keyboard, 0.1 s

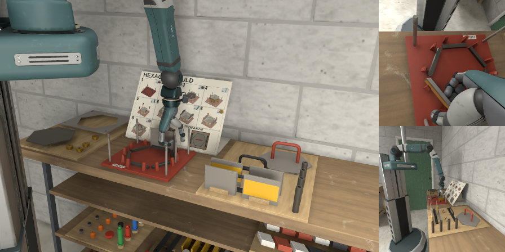R -19 476 1121, 58 80 14, -78 60 -19, 18, tips 17 41 122, 23 74 97, 5 75 104. Base. Camera 553, 1 35 94, 100 -3 0

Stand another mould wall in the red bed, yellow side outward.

> x3
